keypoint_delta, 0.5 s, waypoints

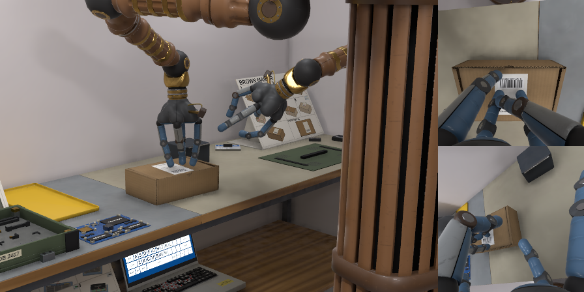R 63 407 2067, -71 61 35, 55 79 -27, 50, tips 0 -35 179, 140 0 163, 0 35 179, -146 0 157. L -108 494 1952, 6 100 -6, -5 -6 -100, 0, tips 0 -27 161, 32 -5 189, -1 -35 190, -32 -4 190. Base. Camera 1412, 0 23 97, 100 -1 0

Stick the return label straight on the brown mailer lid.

R500500500502504499497497502t500500500i506500494m500500500 L466500539499500500499500500t500498498i500500500m500502499r500500500 B500500500
